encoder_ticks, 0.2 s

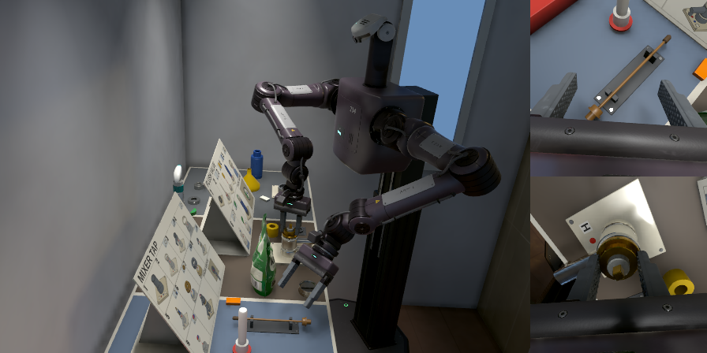R joints 94 -7 -108 94 -71 3 -40, 347 100 102, 0 0 -100, 77 -64 0, 40. L joints 23 95 -63 126 -11 -46 -66, 445 416 108, 66 26 -70, 37 -93 0, 90. Torso joints 760. Base. Camera 814 1282 860, -27 -87 -41, -96 28 4
3120,1973,817,3119,1238,2079,1594,40,2311,3134,1335,3479,1925,1529,1298,90,760,0,0,2048

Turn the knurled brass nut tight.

3121,1973,819,3118,1236,2080,1601,35,2310,3134,1335,3478,1926,1529,1297,90,760,0,0,2048
